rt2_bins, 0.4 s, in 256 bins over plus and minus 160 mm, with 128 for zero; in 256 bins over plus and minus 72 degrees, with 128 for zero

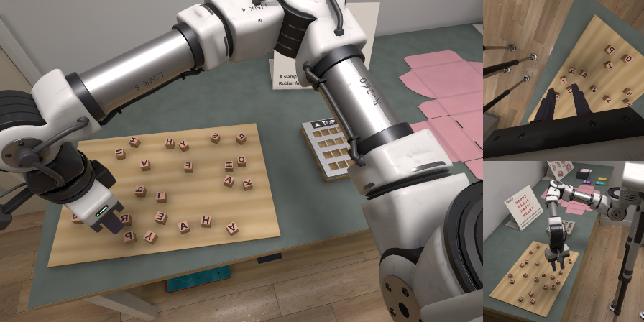R 474 384 174, -1 0 -100, 77 64 -1, 31. Base. Camera 244 208 612, 55 -13 -83, -24 -97 0

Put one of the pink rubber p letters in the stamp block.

0 143 136 63 128 128 83 182 128 128 128
